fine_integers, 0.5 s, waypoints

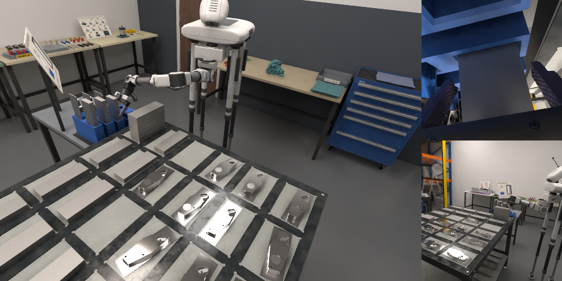R 690 -449 74, 68 -19 -71, 26 97 0, 96. Base. Camera 1751 502 820, -78 -23 -58, -32 94 6
68963,-44896,7375,3091,23427,-1328,9606,0,0,0

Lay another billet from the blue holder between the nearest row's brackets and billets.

68970,-44870,7445,3106,23409,-1293,6478,-3,0,0
